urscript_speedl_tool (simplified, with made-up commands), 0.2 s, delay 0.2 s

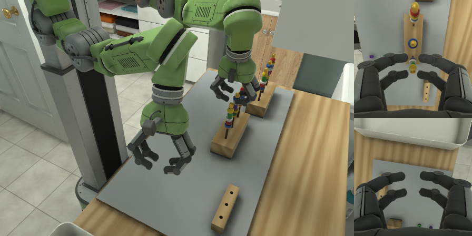R -35 441 361, -10 94 -32, -95 0 31, 24, tips 18 -21 130, 18 20 131, -18 20 130, -18 -20 130. L 165 445 618, 10 98 18, 88 0 -47, 17, tips 18 16 131, 18 -16 131, -18 -16 131, -18 16 130. Base. Camera 649, 0 64 77, 100 0 0

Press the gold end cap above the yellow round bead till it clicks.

right: speedl(in_tool([0.000, 0.000, 0.000, 0.00, 0.00, 0.00]), a=5)
right: rq_move(206)
right: set_thumb([0.000, 0.000, 0.000])
right: set_index([0.000, 0.000, 0.000])
right: set_middle([0.000, 0.000, 0.000])
right: set_ring([0.000, 0.000, 0.000])
left: speedl(in_tool([-0.001, -0.002, -0.009, -0.02, -0.27, -0.01]), a=5)
left: rq_move(221)
left: set_thumb([0.000, 0.000, 0.000])
left: set_index([0.000, 0.000, 0.000])
left: set_middle([0.000, 0.000, 0.000])
left: set_ring([0.000, 0.000, 0.000])
set_base([0.000, 0.000, 0.00])
